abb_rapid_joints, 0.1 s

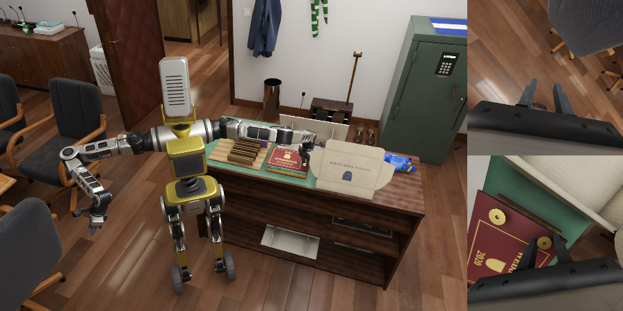R joints 86 126 -117 75 -79 62 -154, 24 -691 880, 0 0 -100, -99 -17 0, 33. L joints 107 90 86 121 -61 -96 63, -210 485 970, 5 46 -89, 99 8 9, 33. Torso joints 467. Base. Camera -1320 79 2170, 75 -19 -63, -26 -97 -2
T_ROB_R: MoveAbsJ [86.3,126.2,-117.1,75.5,-79.2,61.5,-153.7], vmax, fine, tool0;
T_ROB_R: g_MoveTo 32.7;
T_ROB_L: MoveAbsJ [107.4,90.0,86.3,121.0,-61.1,-95.6,62.9], vmax, fine, tool0;
T_ROB_L: g_MoveTo 33.5;
Set_torso [467.2];
Set_base [0.0,0.0,0.0];

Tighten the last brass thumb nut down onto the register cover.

T_ROB_R: MoveAbsJ [86.8,126.3,-117.0,75.4,-79.6,61.9,-165.1], vmax, fine, tool0;
T_ROB_R: g_MoveTo 0.0;
T_ROB_L: MoveAbsJ [107.3,90.0,86.3,121.0,-61.2,-95.6,62.9], vmax, fine, tool0;
Set_base [-0.1,0.0,0.0];
